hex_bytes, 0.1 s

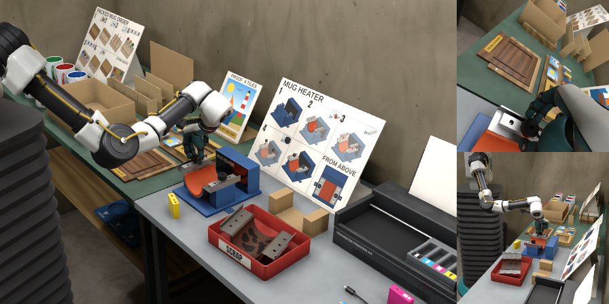R -100 843 1516, 1 100 0, -54 1 84, 29, tips 15 25 125, 24 69 125, 6 69 126, -10 40 66, -21 39 59. Base. Camera 952, 0 48 88, 100 0 0

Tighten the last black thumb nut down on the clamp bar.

7FD7FC7FF7F87FC61ED3D7FD8107FF8008008008007F17FF80080C7F8800800800800800800
